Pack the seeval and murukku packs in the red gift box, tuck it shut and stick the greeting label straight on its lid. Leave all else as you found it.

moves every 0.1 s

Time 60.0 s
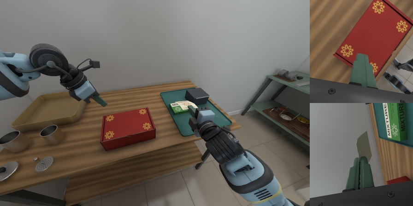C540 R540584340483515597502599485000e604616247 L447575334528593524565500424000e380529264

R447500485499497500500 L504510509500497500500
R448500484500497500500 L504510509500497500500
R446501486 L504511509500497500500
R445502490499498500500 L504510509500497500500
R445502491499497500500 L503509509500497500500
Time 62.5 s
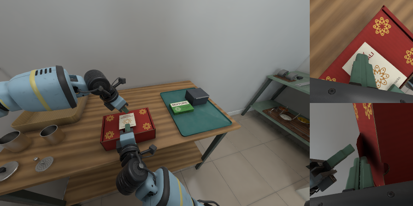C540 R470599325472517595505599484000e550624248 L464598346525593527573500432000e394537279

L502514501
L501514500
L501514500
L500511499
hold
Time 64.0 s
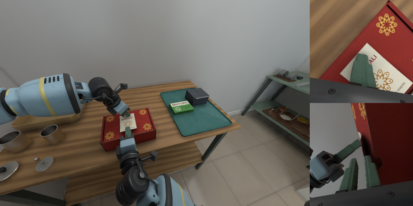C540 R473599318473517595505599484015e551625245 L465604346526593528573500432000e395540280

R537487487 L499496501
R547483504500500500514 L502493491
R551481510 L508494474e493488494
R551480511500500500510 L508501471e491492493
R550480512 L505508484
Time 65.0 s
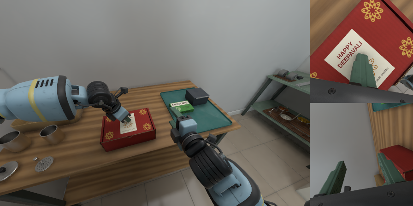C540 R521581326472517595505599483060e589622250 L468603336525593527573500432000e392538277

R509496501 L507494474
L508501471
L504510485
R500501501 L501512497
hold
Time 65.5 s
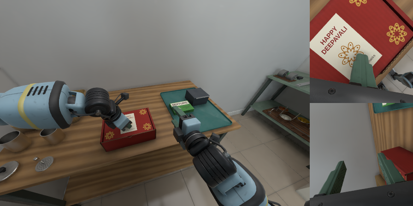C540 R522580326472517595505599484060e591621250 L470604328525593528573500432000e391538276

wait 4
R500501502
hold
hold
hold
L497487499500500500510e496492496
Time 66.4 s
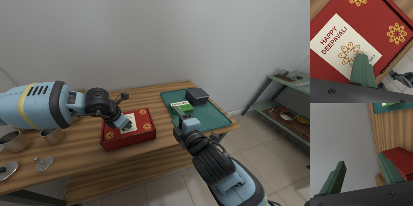C540 R522580327472517595505599484060e591621250 L470604328525593528573500432000e390538276

L490471496500500500527e490483490
L476465491e479484479
L463470486500500500532e470488470
L457472484
L458473484499500500519
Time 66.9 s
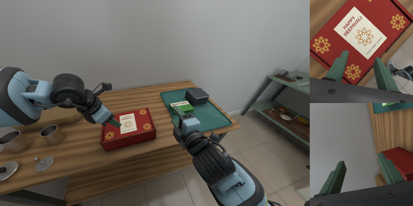C540 R522581327472517595505599484060e591621250 L456589322526592528573500432049e379531264

L466479486
L476485490
L488492496
L496498499
hold
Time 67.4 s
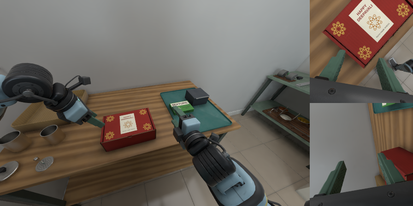C540 R522581327472517595505599484060e591621250 L445582318526593527573500432060e371531254

hold
hold
hold
hold
hold
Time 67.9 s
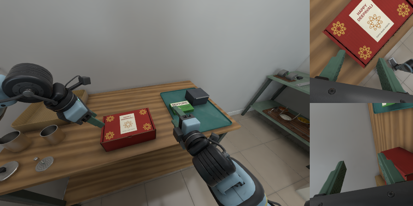C540 R522581327472517595505599484060e591621250 L445582318526593527573500432060e371531254

hold
hold
hold
hold
hold
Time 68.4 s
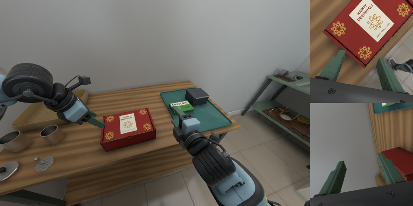C540 R522581327472517595505599484060e591621250 L445582318526593527573500432060e371531254

done
